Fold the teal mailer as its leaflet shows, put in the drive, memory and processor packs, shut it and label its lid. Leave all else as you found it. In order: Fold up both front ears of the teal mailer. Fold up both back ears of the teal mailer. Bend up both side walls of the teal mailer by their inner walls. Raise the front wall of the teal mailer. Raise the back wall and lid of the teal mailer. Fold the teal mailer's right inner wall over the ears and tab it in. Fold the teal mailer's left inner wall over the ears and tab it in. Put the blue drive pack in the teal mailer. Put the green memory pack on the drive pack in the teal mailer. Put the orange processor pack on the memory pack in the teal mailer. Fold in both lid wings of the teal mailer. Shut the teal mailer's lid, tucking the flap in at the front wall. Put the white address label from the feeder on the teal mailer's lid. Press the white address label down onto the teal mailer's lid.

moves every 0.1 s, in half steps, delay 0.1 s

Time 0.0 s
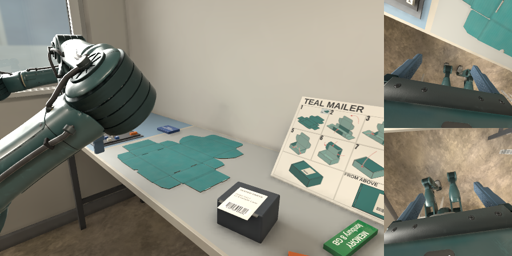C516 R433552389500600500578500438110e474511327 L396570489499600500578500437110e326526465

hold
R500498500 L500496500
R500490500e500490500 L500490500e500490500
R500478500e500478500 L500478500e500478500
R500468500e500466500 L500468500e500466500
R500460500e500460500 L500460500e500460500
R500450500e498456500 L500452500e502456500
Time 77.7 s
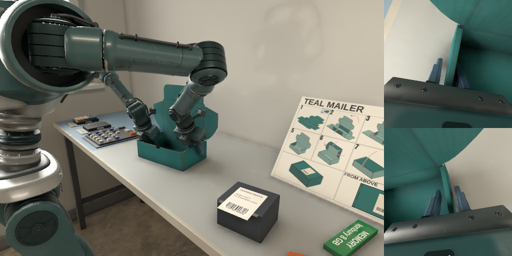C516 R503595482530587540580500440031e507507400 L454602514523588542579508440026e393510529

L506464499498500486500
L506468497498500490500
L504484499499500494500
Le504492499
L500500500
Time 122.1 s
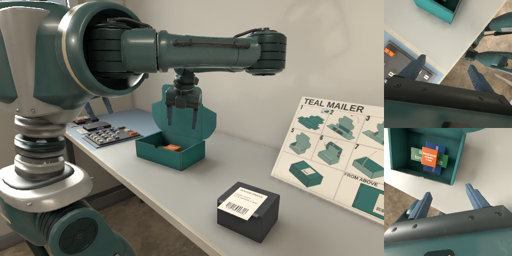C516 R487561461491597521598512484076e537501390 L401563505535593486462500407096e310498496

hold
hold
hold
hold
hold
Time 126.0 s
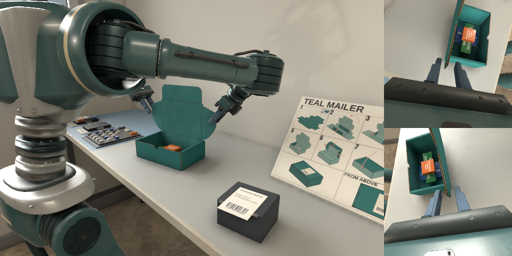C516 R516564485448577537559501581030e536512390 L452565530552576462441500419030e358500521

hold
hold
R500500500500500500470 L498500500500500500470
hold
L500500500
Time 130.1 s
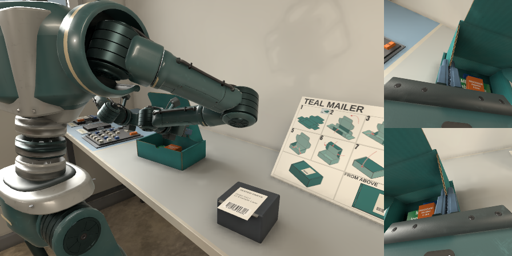C516 R494572476556540573579502439002e527532400 L450573506552539576583498444002e385513519

R496518488515488479500 L487522494525512492500e480552489
R497512492510492486500 L491516495517508495500e485536492
R499504496505496493500 Le491520495
R500500500
hold
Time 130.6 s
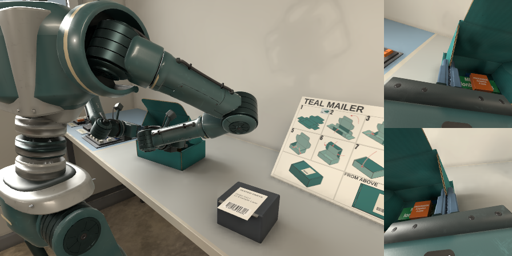C516 R493576473554525580583497445002e526535397 L448577505560524576578503438002e381523517

hold
R500498500500500500526
hold
hold
R500502500
hold
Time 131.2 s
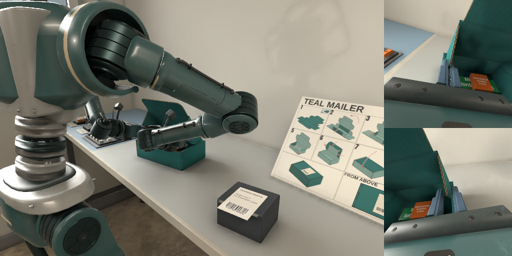C516 R493575473554525580583497445026e526535397 L448577505560524576578503438002e381523517

hold
R497498492 L500502500500500500500
R489494482e500500500
R478490467e497504496
R469486459e493520481
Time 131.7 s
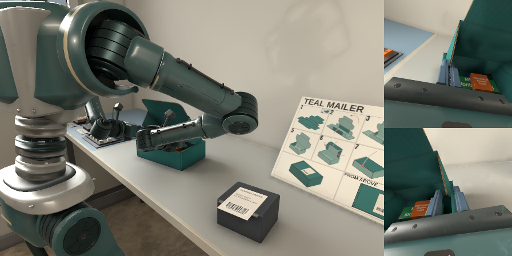C516 R492575472554525580583497445028e526535397 L448577505560524576578503438002e381524516

R490488451496496499500e504510453
R535490454491490497500e530468426
R574490471477480496500e556410408
R594486492460466492500e558368395
R589482511450458490500e543358404
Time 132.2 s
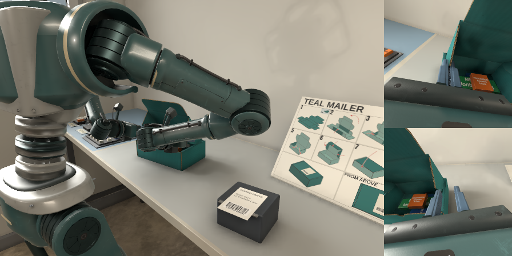C516 R499572461546533582588489455028e535521377 L448577505560524576578503438002e381523516

R573478526446454491500
R550472534448454492500
R530466534452458494500
R519460529456460493500e500400526
R510456523459464495500
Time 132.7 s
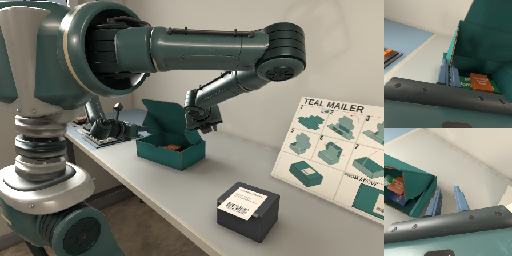C516 R513566467522564574596470498028e538498369 L448577505560524576578503438002e381523516

R503450518461466494500
R498448514462468492500e481410544
R494442513460468492500e484440537
R482432513456464491500e489464540
R468422513452458492500e482462560
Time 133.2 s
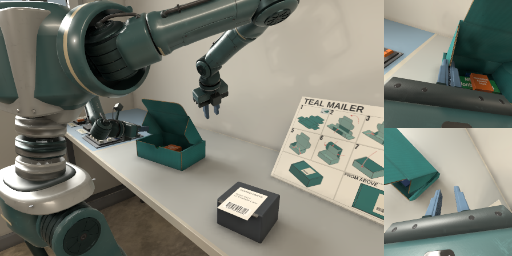C516 R514550472506587548587471541028e534473381 L448577505560524576578503438002e381523516

R446424519450456494500e470450586
R428428530452458494500
R410448541463466494500
R401474549473478496500
R399502551483486497500e439488606
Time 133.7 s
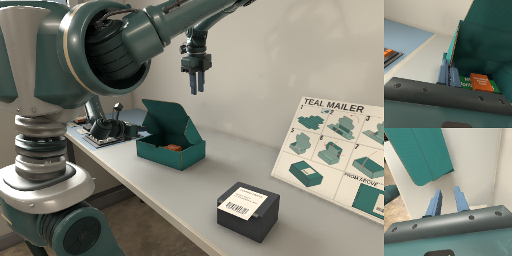C516 R496533479502599512564489576028e522462408 L448577505560524576578503438002e381523516

R403522549489490498500e439498595
R427538537494494499500e455512572
R459546521496496501500e477520544
R487534508
R498514502
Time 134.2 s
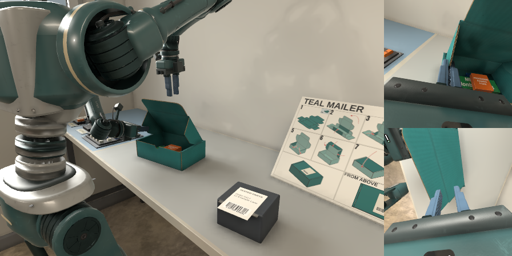C516 R478539488503600504559495581028e513464423 L448577505560524576578503438002e381523516

hold
hold
R500506500500500500522
R500512500
R500520498
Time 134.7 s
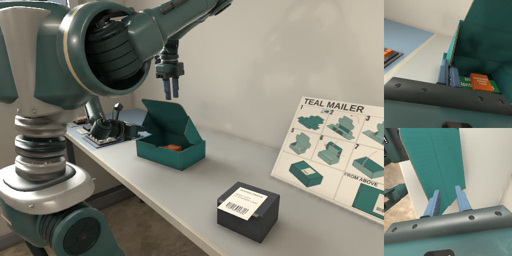C516 R477542489503600504559495581038e512465424 L448577505560524576578503438002e381524516

R499524494
R492528489
R487528484
R487532482
R487538482e499506506
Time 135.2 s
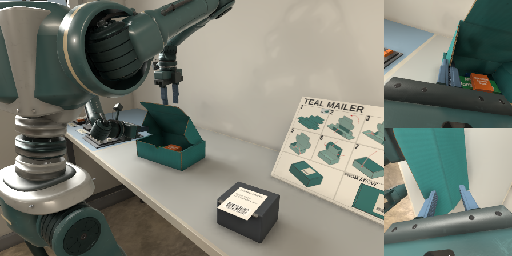C516 R476548486503600504559495581050e513467425 L448577505560523577578503438002e381524516

R487542482e495506509
R487544484
R492544489
R500544498
R505544507
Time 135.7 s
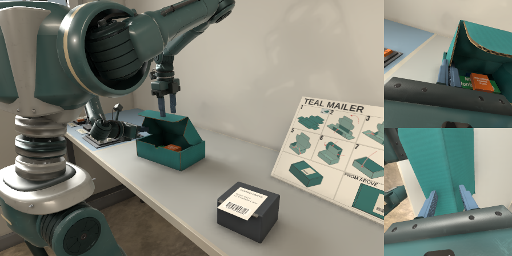C516 R474558483503600504559495581050e513470427 L448577505560523576578503437002e381524516

R510542512
R513532516 L500498502
R512524514
R510518511
hold
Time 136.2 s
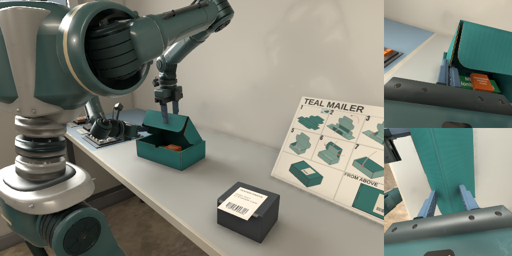C516 R476564487503600504559495581051e513475429 L448577505560525576578503438002e381523517

R504508501
hold
hold
L500498500502500500540
L500498500502500500540
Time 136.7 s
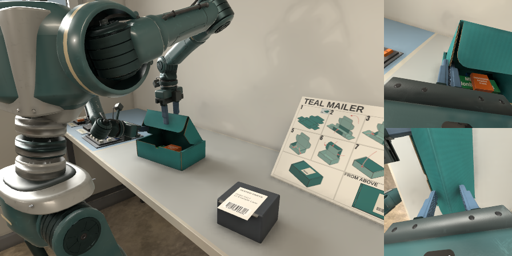C516 R476564487503600504559495581051e513475430 L448577505560525576578503438002e381523517

L500500500500500500540
L500504500500500500540
L500502500500500500540
L500502500500500500540
L500500502500500500540
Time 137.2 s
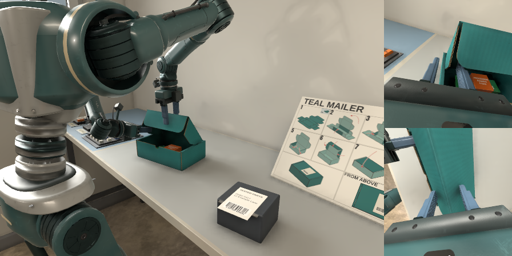C516 R476564487503600504559495581051e513475430 L448577505560524576578503438044e381523516

L500500502500500500540
L500500500500500500532
hold
hold
hold
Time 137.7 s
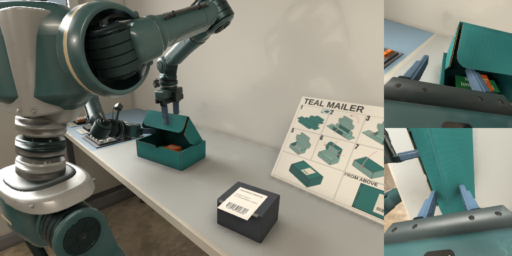C516 R476564487503600504559495581051e513475430 L448577505560524576578503438089e381523517

hold
L491498495
L480496489e480510499
L467492483e465520498
L460490480498500500500e457520497
L457492485491498506500e443514499
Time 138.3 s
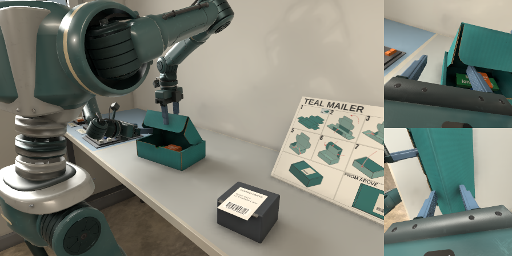C516 R476564487503600504559495581051e513475430 L443576502560525576578503438090e375526516

L459498495480498513500e427500502
L456512513462496527500e397484503
R502504500 L458526527449494537500e397462505
R500508498505500495500 L466536526455494532500
R497514492512500490500e487480504 L480540515469496519500
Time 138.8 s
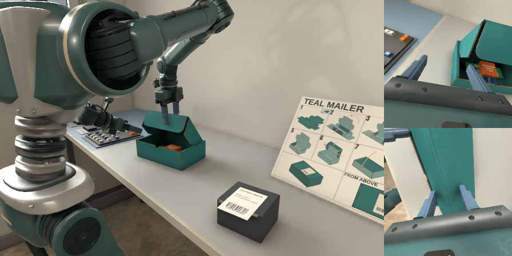C516 R476565487503600504559494581051e513475430 L432578504549557566580501440090e353521517

R492522489520500485500e483474505 L489536508484498511500
R489528486523500482500e483486509 L497526505
R489532484525500482500e490504512 L500518500
R489532486525500482500e496518513 L500512500
R490528489523500482500e500532514 L500512500
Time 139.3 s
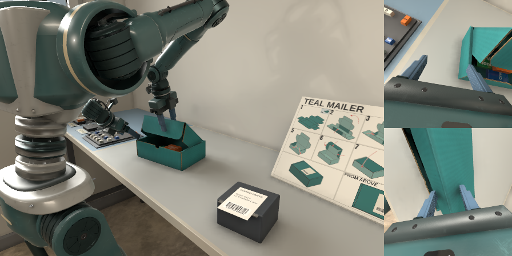C516 R474571483518596524556470577051e510473432 L430585505545566560581499441089e352521517

R492524491520500485500
R495522495516500487500
R495520495514500489500
R497520496514500489500
R497520496514500489500
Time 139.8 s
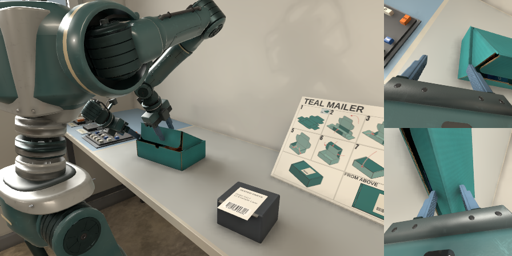C516 R472576481529587540552451570051e507480436 L430585505545566560581498441089e351521517

R498520498512500490500
R498518498509500492500e496530511
R498512500502500498500e508526501
R500506500495500505500e520516488
R500504500482498513500
